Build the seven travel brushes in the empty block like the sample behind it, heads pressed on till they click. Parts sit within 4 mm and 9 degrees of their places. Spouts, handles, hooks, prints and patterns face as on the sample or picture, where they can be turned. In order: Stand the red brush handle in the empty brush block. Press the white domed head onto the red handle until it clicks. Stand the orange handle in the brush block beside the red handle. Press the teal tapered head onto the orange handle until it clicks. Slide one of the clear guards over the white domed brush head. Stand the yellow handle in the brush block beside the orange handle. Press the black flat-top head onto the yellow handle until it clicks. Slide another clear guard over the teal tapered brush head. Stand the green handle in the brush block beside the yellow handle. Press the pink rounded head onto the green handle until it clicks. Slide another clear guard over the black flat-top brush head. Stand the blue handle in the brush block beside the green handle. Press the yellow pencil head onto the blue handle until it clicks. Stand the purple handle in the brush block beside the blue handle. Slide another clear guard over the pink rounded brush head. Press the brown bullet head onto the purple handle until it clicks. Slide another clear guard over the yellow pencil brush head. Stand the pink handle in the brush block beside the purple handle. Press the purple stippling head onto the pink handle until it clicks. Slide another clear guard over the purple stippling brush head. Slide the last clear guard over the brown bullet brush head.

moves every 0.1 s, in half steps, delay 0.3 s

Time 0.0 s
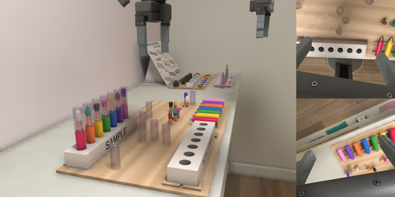C514 R597502483500600500449500414110e637426529 L503509431500600500551500586110e525426374

hold
B502500505
B508500518
L499500498 B515500536
R492500498 L494504497 B522501552
L490506494 B526502564
B529502569
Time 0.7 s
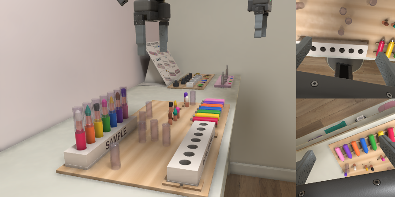C514 R594501483499600500452500413110e633426530 L501508428499600500548500588110e524426372

R498500496 B529502567
B526502561
L505496503 B522501552
B515501536
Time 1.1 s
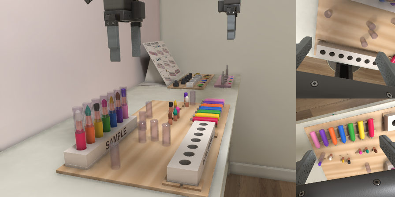C514 R565502475500600500468500405110e599426528 L484509403500600500531500595110e519426354

B508500519
R505498503 L505498503
R509498504 L507496507
L505496505
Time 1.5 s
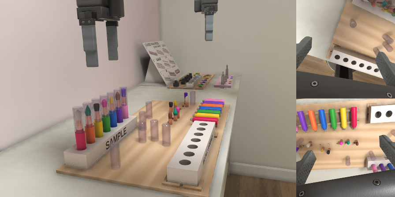C514 R546502466500600500481500402110e569426523 L475509384500600500518500598110e516426339

hold
hold
hold
hold
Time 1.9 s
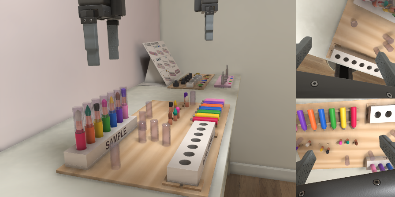C514 R547502466500600500482500402110e568426523 L476508385500600500518500598110e516426338

hold
hold
hold
R500500498500516500500e507484496
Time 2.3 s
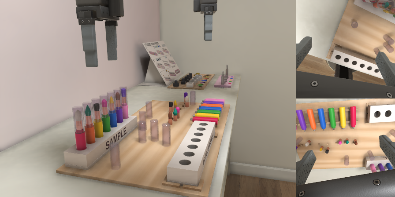C514 R546502466500600500482500402110e568426523 L476509384500600500518500598110e516426338

R500500498500538500500e517464493
R500498500500570500500e527438484
R502498500500594500500e529434480
R502498500500610500500
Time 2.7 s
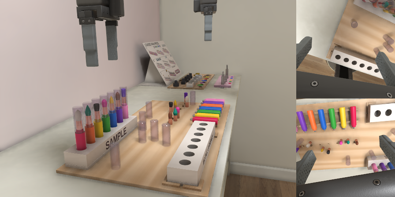C514 R546502466500600500476500403110e568426522 L476509384500600500518500598110e516426338

R500500500500614500500e509482494
R498500500498616500500
R498500500500616500500
R502500500500616500500e500498500
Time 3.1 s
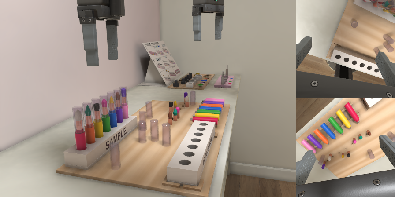C514 R547501466500600500423500436110e572415519 L476508384500600500518500598110e516426338

R502500500500616500500
R502500500500616502500
R500500500500616500500e502498500
R500500500500616500500
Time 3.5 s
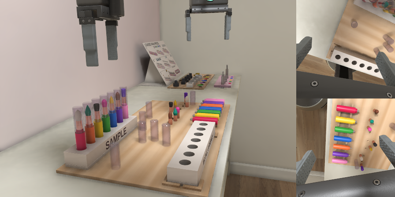C514 R547502466500600500400500508110e573415519 L476508384500600500518500598110e516426338

R500498500500612500500
R500500498500588500500
R500500500500562500500
R500504500500536498500e500498498
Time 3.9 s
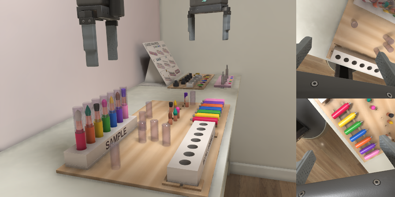C514 R547502466500600500434500575110e573414519 L476509384500600500518500598110e516426338

R498512498501520496500
R495532495500518490500
R491554494499524484460
R486574493500530480460
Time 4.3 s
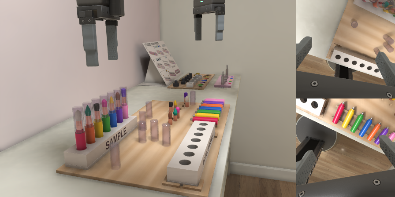C514 R547502466501600500468500595110e573415519 L476509384500600500518500598110e516426338

R484584493500530480460
R484588491500532480460
R484588491500532482460e452566483
R486588491500532482460e455566480
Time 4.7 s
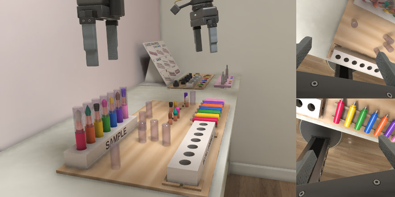C514 R545513465512599499484503599100e566421517 L476508384500600500518500598110e516426338

R485590489500530482464
R484590489500530480500
R484590491500532480500
R486588493498532482500
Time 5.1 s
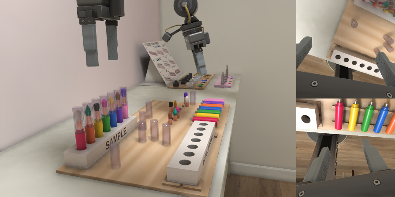C514 R542530463525597495506504600047e556434514 L476509384500600500518500598110e516426338

R489586494499530484500
R493578495500522488500
R495566497500512492500
R497546496
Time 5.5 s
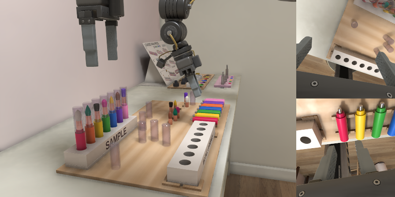C514 R538548461536593488527502596033e549449510 L476509384500600500518500598110e516426338

R500526498500502500500
hold
hold
hold
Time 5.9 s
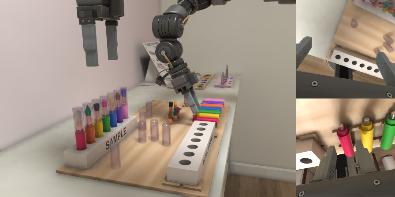C514 R538559461540591485534500594033e546460508 L476509384500600500518500598110e516426338

hold
hold
R498506500 L499500494
R498514500e496504493 L495500485
R500530500e494512489 L486500462
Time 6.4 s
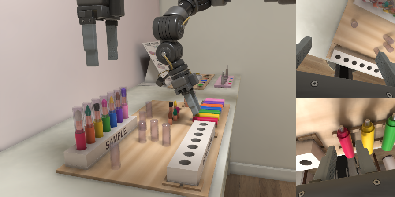C514 R538560461539591485535500594033e546461508 L476509384500600500518500598110e516426338

R500538498e492522489 L478500439
R500536498 L473500426
R498522500500500500482 L473498426
R500512502 L481498447
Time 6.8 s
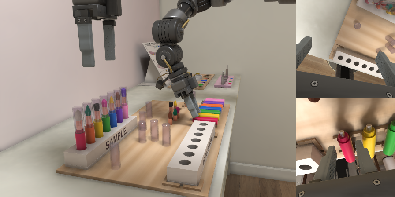C514 R538564461540591485535500594033e545462507 L474509380500600500518500598110e516426336

L490500469
hold
L497500496
hold
